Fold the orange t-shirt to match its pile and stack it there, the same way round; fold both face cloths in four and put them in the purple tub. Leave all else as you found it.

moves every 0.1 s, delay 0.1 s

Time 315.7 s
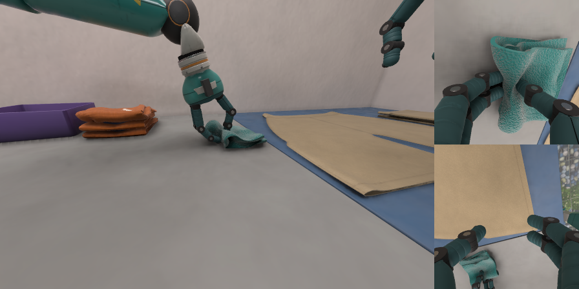C523 R573490312500600500499500400053t500464645i512534647m488534646e627446261 L500531338531594512588467533014t500521646i512489647m488490648e414464306 E503523

Lt500497499i500507499m500509499
Li500507499m500508499
Li500508499
Lt500488496i500508496m500509495
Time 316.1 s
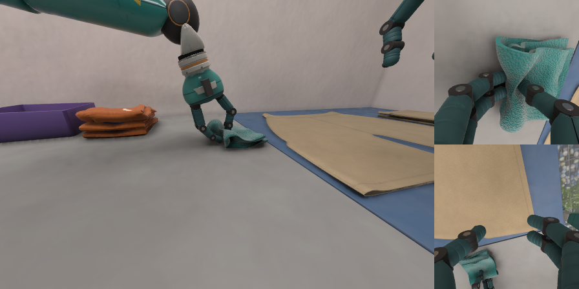C523 R573490312500600500499500400053t500464645i512534647m488534646e627446261 L500531338531594512588467533012t500523647i512493648m488494649e414464306 E503523

Lt500476490i500516491m500517490
Lt500467484i500523487m500524486
Lt500467484i500522487
Lm500523487
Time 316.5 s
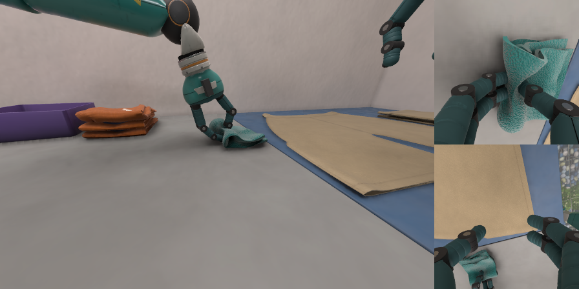C523 R573490312500600500499500400053t500464645i512534647m488534646e627446261 L501531338531594512588467533006t500520646i512497646m488498647e414464306 E503523

hold
L500501501
L500498500
L501493500
L502487501
L502483502
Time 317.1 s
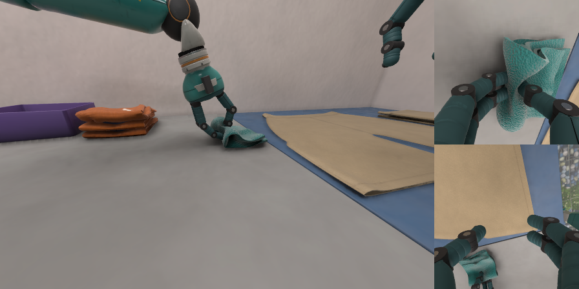C523 R573490312500600500499500400053t500464645i512534647m488534646e627446261 L501529338531595511588467533005t500520646i512497646m488498647e414463306 E503523

L501480502
L500476501
L499474501
L497471501
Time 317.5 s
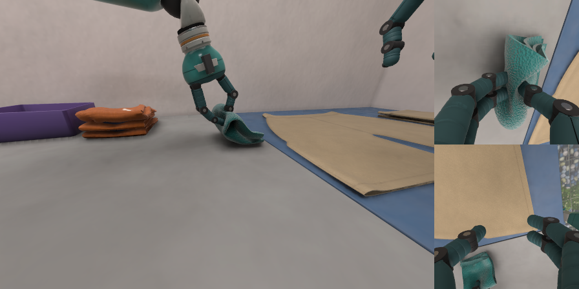C523 R573490312500600500499500400053t500464645i512534647m488534646e627446261 L501519339531595512588467533005t500520646i512497646m488498647e414459306 E503523

L495469501
L492468500
L489468500
L487471500
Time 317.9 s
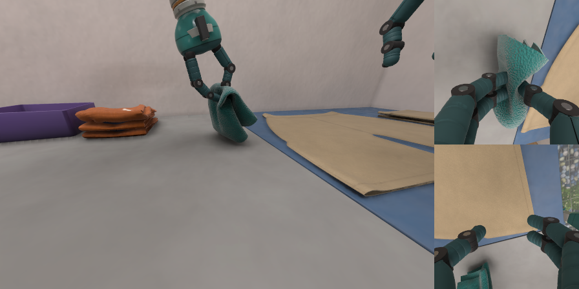C523 R573490312500600500499500400053t500464645i512534647m488534646e627446261 L498505339531594512588467533005t500520646i512497646m488498647e413453305 E503523

L485475500
L482478500500501501500e489488493
L481480501501502501500e486488490
L478483501
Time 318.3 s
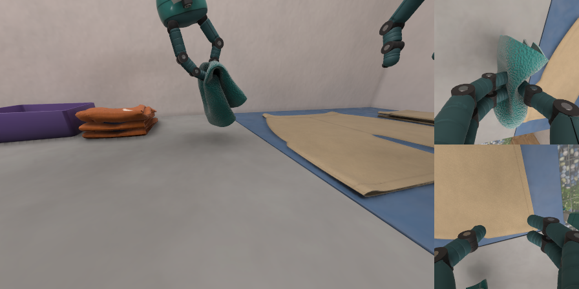C523 R573490312500600500499500400053t500464645i512534647m488534646e627446261 L491494340530595512589468532005t500520646i512497646m488498647e408448302 E503523

L477486501501501500500
L476486501501502500500
L477490500
L478492501500501501500
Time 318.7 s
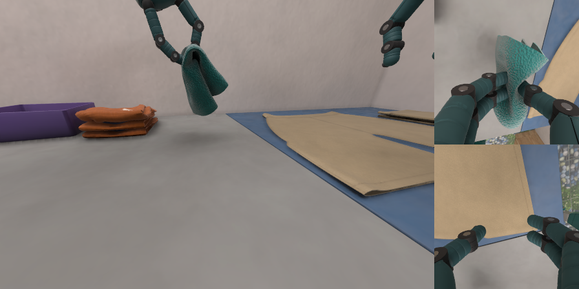C523 R573490312500600500499500400053t500464645i512534647m488534646e627446261 L481488340530594513590467530005t500520646i512497646m488498647e401445297 E503523

L480494500500501501500
L483496500501501500500
L488497501501501500500
L495498501
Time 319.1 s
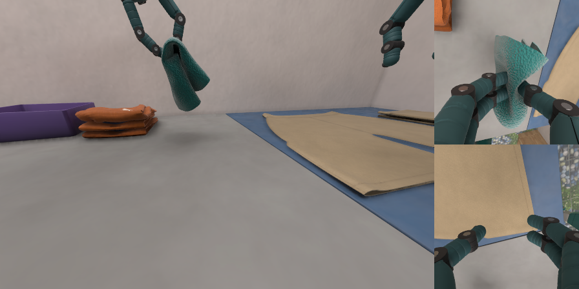C523 R573490312500600500499500400053t500464645i512534647m488534646e627446261 L473486340530595513590468528005t500520646i512497646m488498647e395444293 E503523

L499500500
hold
L500500500
hold
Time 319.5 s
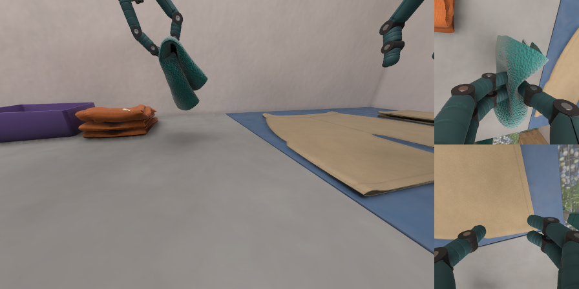C523 R573490312500600500499500400053t500464645i512534647m488534646e627446261 L472485340530595513590468528005t500520646i512497646m488498647e394444292 E503523

hold
hold
hold
hold
